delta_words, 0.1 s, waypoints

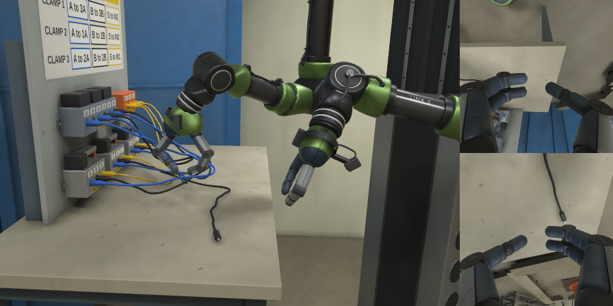R -102 273 882, 1 99 -16, 98 -5 -22, 26, tips 0 -22 130, 12 21 131, -12 21 130. L 112 273 716, -38 92 7, -18 0 -98, 26, tips 0 22 130, 12 -21 130, -12 -21 130. Base. Camera 405, 0 25 97, 100 -1 0

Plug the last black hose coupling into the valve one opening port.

R right 70 down 80 near 40 tipnear 2 ccw 21 tipleft 2 close 1t500500500i500500500m500500500 L right 0t500500500i500500500m500500500 B500500500
